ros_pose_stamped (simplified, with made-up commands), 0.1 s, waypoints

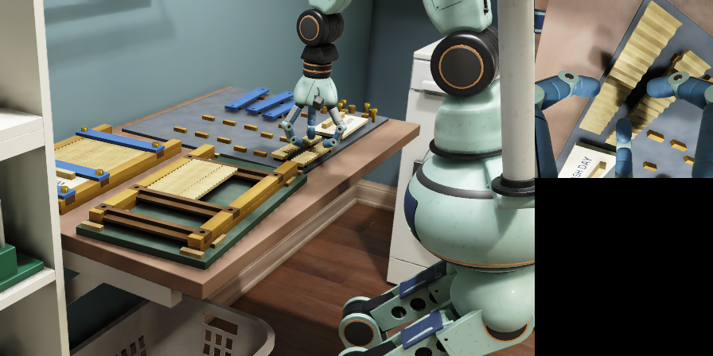R 250 -106 43, 0 0 -100, 93 -37 0, 51, tips 0 -34 135, 29 17 134, -29 17 134. Base. Camera 148 1351 550, 12 -92 -38, -99 -15 4
pose: {position: {x: 0.2499, y: -0.1063, z: 0.0427}, orientation: {x: -0.828, y: -0.561, z: -0.002, w: 0.001}}
gripper: {position: 0.0507}
thumb: {thumb_x: 0.0000, thumb_y: -0.0339, thumb_z: 0.1348}
index: {index_x: 0.0286, index_y: 0.0168, index_z: 0.1343}
middle: {middle_x: -0.0286, middle_y: 0.0166, middle_z: 0.1344}
base: {forward: 0.0000, left: 0.0000, turn_left: 0.000}

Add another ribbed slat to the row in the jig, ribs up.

pose: {position: {x: 0.2495, y: -0.1075, z: 0.0371}, orientation: {x: -0.828, y: -0.561, z: 0.000, w: -0.001}}
gripper: {position: 0.0502}
thumb: {thumb_x: 0.0000, thumb_y: -0.0342, thumb_z: 0.1343}
index: {index_x: 0.0281, index_y: 0.0171, index_z: 0.1341}
middle: {middle_x: -0.0282, middle_y: 0.0168, middle_z: 0.1343}
base: {forward: 0.0001, left: -0.0001, turn_left: 0.000}
